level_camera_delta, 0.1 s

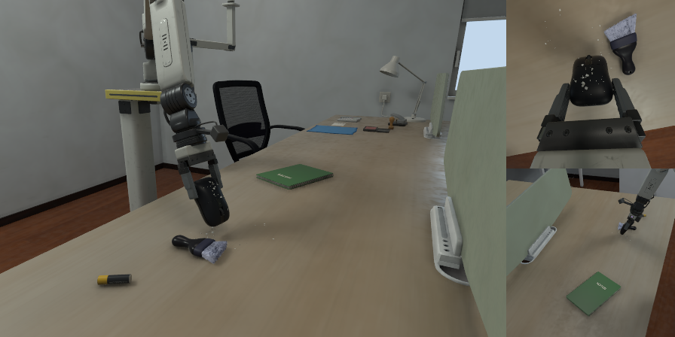R -97 228 642, 29 93 -21, -60 1 -80, 63. Camera 1071, 0 28 96, 100 -1 0

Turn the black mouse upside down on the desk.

R493499503499468498499
